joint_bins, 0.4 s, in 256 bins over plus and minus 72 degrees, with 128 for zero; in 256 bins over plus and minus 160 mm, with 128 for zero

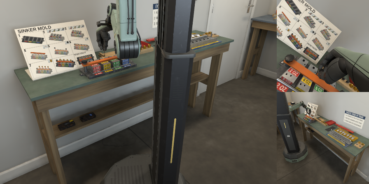R joints 83 -8 119 15 -75 -22, 197 -415 1002, 1 -3 -100, 50 -87 3, 5, tips 20 44 148, 30 68 150, 8 68 149, -13 51 68. Torso joints 832. Base. Camera 126 900 1420, -9 -87 -49, -99 11 -1

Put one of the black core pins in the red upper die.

109 111 141 116 136 145 0 128 128 128 128 128 128 128 128 128 128 128 128 128 128 128 128
